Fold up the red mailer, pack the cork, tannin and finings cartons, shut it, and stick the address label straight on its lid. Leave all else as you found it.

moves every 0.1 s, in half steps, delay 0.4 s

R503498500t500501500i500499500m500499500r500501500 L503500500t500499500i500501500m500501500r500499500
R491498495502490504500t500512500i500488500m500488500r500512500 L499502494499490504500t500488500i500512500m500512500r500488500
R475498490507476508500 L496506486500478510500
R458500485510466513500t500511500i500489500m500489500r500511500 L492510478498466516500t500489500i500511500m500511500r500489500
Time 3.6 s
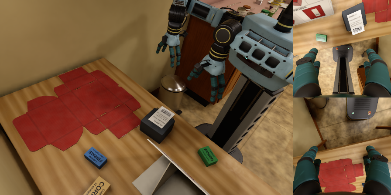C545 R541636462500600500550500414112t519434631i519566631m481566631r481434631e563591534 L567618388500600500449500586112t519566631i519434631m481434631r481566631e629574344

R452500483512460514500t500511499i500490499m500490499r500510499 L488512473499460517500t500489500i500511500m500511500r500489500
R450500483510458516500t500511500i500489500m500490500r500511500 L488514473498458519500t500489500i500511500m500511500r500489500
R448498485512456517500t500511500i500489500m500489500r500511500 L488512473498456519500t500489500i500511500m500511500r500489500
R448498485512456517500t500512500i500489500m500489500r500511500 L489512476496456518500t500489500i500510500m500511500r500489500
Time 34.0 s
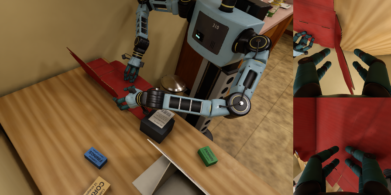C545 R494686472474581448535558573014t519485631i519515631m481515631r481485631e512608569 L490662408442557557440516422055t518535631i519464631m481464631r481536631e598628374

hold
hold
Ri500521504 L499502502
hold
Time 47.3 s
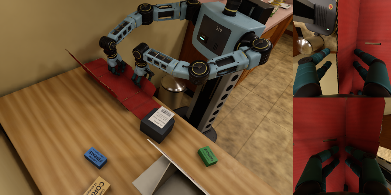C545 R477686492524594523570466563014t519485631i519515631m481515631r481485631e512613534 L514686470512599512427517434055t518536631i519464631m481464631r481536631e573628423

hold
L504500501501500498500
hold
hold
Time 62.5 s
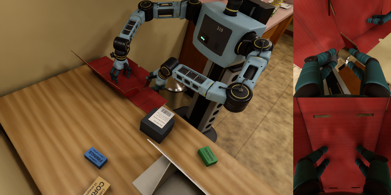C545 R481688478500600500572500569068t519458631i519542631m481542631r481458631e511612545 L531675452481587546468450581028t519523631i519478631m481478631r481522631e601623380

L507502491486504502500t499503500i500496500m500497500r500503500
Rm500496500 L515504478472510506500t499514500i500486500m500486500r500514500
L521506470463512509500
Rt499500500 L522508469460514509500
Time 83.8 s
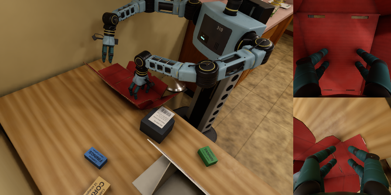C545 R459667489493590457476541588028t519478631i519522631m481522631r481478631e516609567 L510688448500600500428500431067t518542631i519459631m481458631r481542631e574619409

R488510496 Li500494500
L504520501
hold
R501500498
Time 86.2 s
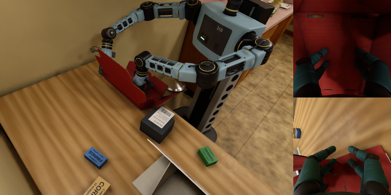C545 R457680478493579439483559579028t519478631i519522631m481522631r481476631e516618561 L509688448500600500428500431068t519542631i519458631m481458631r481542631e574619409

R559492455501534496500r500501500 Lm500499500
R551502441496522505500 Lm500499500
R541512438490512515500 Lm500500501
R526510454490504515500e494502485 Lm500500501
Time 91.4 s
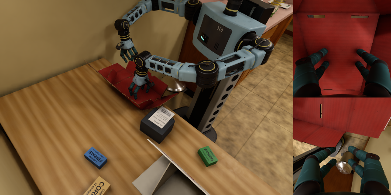C545 R493681516529594480422535552028t519478631i519522631m481522631r481478631e526609583 L510688448500600500428500431068t518542631i519457631m481458631r481543631e574619409

R496482428495476491500
R512484430498476496500
R528488438500472503500 Lt501498500
R536494447501468506500t499498501 Li500504501
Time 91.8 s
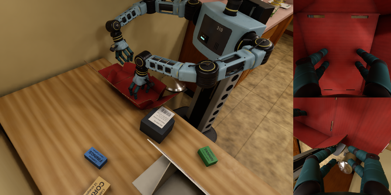C545 R487678505541588478422547542027t519479631i519522631m481522631r481478631e518611571 L510688448500600500428500431068t518542631i519458631m481458631r481542631e574619409

R535498459503464510500
R529502467503462512500
R525504474502460514500t500499500
R525504479502462514500
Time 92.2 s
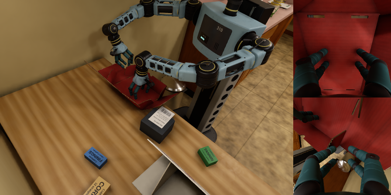C545 R489675494546587484417549528027t519479631i519522631m481522631r481478631e514612559 L510688448500600500427500431068t519542631i519458631m481458631r481542631e574619409

R517502485501474508500
Rt501499500
Lr500497500
hold
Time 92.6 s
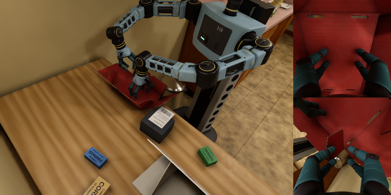C545 R495675489542591496410542508028t518478631i519522631m481522631r481478631e513612554 L510688448500600500427500431067t519542631i519458631m481458631r481542631e574619409

Lt500499501
Lm500500499
Lm500500499
R500502500500502500500t500500499 Lr500498500
R494500508500512497500 Lm500499500
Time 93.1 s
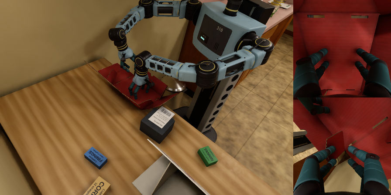C545 R496675487540592499408540501028t519477631i519522631m481522631r481478631e512611552 L509688448500600500427500431067t519542631i519458631m481458631r481542631e574619409

R486498514499524492500 Lt499498500m500500501
R481498521499534489500t500500501
R479498524498538486500
R473498535497540488500 Li500503500
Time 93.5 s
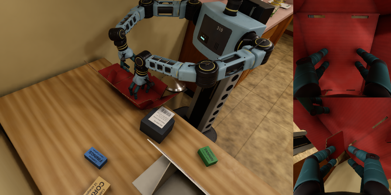C545 R496675488540592499408540502028t519478631i519522631m481522631r481478631e512611552 L510688448500600499427499431067t519542632i519459631m481458630r481542631e574619410

R464500546497538490500
R454500565499536494500e512492543 Lr500499500
R450500573500530497500
R463500557500520497500 Li500502501
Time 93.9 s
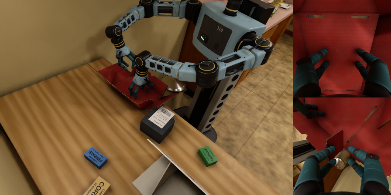C545 R493675491545589490413546519028t519478631i519522631m481522631r481478631e513612556 L510688448500600500428500431067t519542631i519458631m481458631r481541631e574619410

hold
hold
R498500499502500501500
Lt500499500r500500501
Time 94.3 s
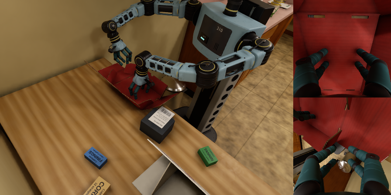C545 R485675502545587479421550536028t519478631i519522631m481522631r481478631e515611563 L510688448500600500428500431067t519542631i519458631m481458631r481541631e574619409

R497500500500500503500t500494500i500506500m500506501r500495500
R489502507498496516500t500486500i500514500m500514501r500486500 Lm500502501
R478506515494490531500r500487500
R469506524492486539500m500509500
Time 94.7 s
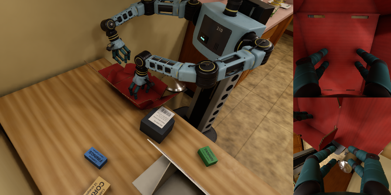C545 R484675504545587478422550538028t519478631i519522631m481522631r481478631e516611565 L510688448500600500428500431067t519542631i519458631m481457631r481541631e574619409

R466508527491486544500 Lr500501500
R463508527493486545500
R466508527491486547500 Lm500502500
R466508527491486547500
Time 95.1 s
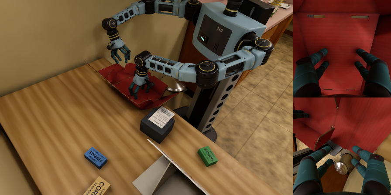C545 R481675506536591478416542534052t519465631i519533631m481534632r481466631e516611567 L510688448500600500428500431067t519542631i519458631m481458631r481541631e574619409

R469508526490486545500 Li500501500
R475510526491486544500
R480510525494484543500 Li500501501r500501501
R487514526498480542500
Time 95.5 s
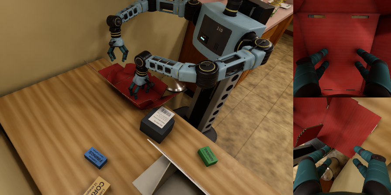C545 R474677511512596475405518525055t519464631i519536631m481536631r481464631e521609575 L510688448500600500428500431067t519542631i519459631m481458631r481542631e574619409

R493514525503474538500 Li500500501
R500516523507470536500
R505516522510470536500
R508518522510470536500
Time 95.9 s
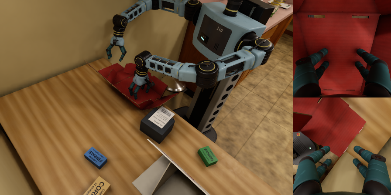C545 R469679515489595470401493515056t519464631i519536631m481536631r481464631e526609584 L510688448500600500428500431067t519542631i519459631m481458631r481542631e574619409

R511516521511470534500
R513518523510470533500
R511520521510470533500
R504534514506476531500 Li500499501
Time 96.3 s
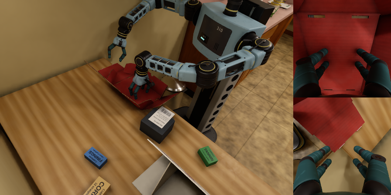C545 R469681520472591470405470497056t519464631i519536631m481536631r481464631e532608589 L510688448500600500428500431067t519542631i519459631m481458631r481542631e574619409

R494544498503484525500 Lm500502501
R480536480
R468516467 Lt500498501r500502501
R462488465496500499500
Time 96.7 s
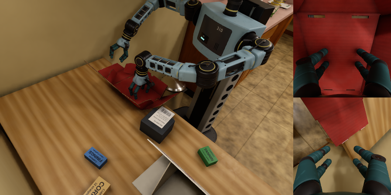C545 R470684524459586469415452478056t519464631i519536631m481536631r481464631e537607594 L510688448500600500428500431067t519542631i519459631m481458631r481542631e574619409

R467470471491502493500
R478462483482504484500
R489460491476508476500 Li500499501
R497460495472514471500 Lm500502500
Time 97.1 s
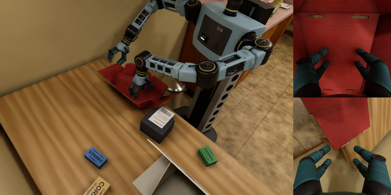C545 R466690521454583468420445474056t519464631i519536631m481536631r481464631e535609592 L510688448500600500428500431067t519542631i519459631m481458631r481541631e574619409

R501464496475520467500t500503500 Li500498501r500502500
R505468494482524465500 Lt499498500
R505472494484528465500t500504500
R506474492487528464500t500505499 Li500497500
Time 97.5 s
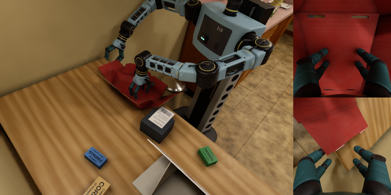C545 R463683518463583459413453484058t519461631i519536631m481536631r481464631e533609591 L510688448500600500428500431067t519542632i519459631m481458631r481542632e574619409

R508476493487530464500e491492493 Lm500501500r500501500
R509476492490530464500t500505499e491490493 Lt500498500
R513476490493530464500t500505500 Li500496500
R514476488494530465500
